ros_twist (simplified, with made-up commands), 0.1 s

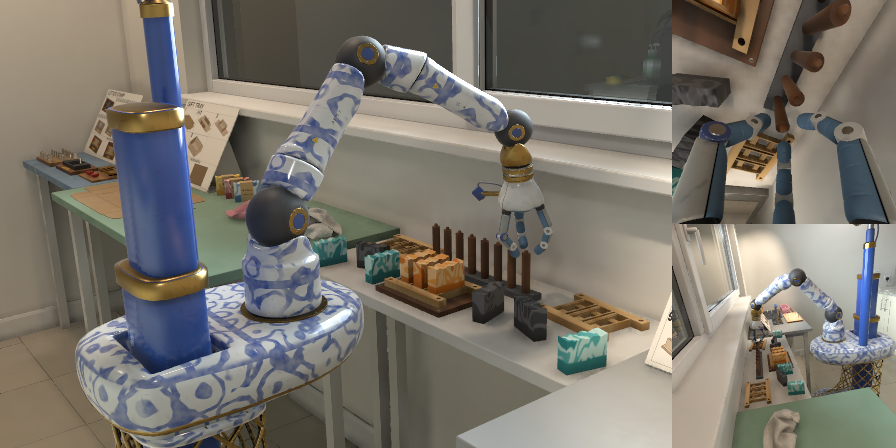R 573 -113 113, 14 -1 -99, 98 -13 14, 35, tips 0 -26 146, 22 13 146, -22 13 147. Base. Camera -615 -1195 627, 53 80 -27, 82 -57 -5

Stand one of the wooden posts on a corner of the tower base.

twist: {linear: {x: 0.000, y: 0.000, z: -0.055}, angular: {x: 0.00, y: 0.00, z: 0.00}}
gripper: {position: 0.036}
thumb: {thumb_x: 0.000, thumb_y: 0.000, thumb_z: 0.000}
index: {index_x: -0.012, index_y: -0.006, index_z: -0.001}
middle: {middle_x: 0.012, middle_y: -0.006, middle_z: -0.001}
cmd_vel: {linear: {x: 0.000, y: 0.000}, angular: {z: 0.00}}
